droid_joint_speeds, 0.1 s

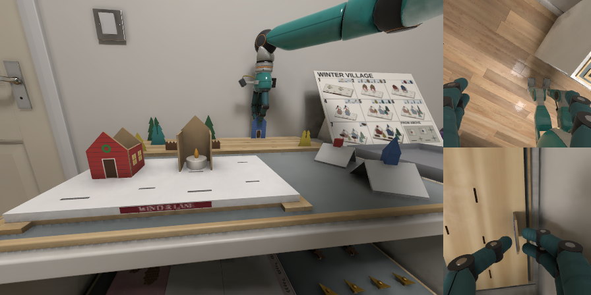R joints 108 92 -75 78 98 -89 40, 558 -491 101, 7 -3 -100, 88 -47 8, 13, tips 0 -16 145, 12 14 146, -12 14 146. L joints 130 96 -73 115 -64 104 -38, 423 303 211, 0 0 -100, 0 -100 0, 126, tips 0 75 145, 12 -74 147, -12 -74 147. Torso joints 356. Base. Head -34 14. Camera 169 -53 127, 80 -55 -25, -57 -82 0

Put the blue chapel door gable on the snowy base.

[0.00, 0.00, 0.00, 0.00, 0.00, 0.00, 0.00, 0.95, 0.000, 0.022, 0.000, 0.000, -0.021, 0.000, 0.000, -0.025, 0.000, 0.00, 0.00, 0.00, 0.00, 0.00, 0.00, 0.00, 0.00, 0.000, 0.000, 0.000, 0.000, 0.000, 0.000, 0.000, 0.000, 0.000, 0.000, 0.000, 0.000, 0.00, 0.00, 0.00]
